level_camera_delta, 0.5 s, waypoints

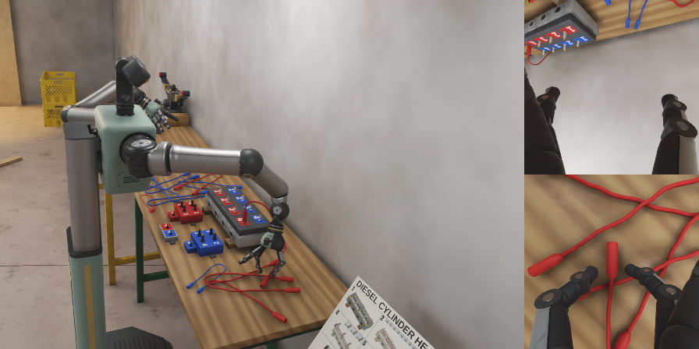R 108 973 1413, -12 90 -41, -95 2 32, 33, tips 0 -27 145, 23 103 129, 0 24 147, -23 102 129. L -403 652 2180, 84 54 -8, 10 0 100, 126, tips 0 76 145, 23 -100 131, 0 -74 147, -23 -103 129. Base. Camera 1026, 3 38 92, 100 -9 0

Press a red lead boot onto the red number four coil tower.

R499501500500500500501t500499500i500500500m500500500r500500500 L500500500t500500500i500498498r500500500 B500500500
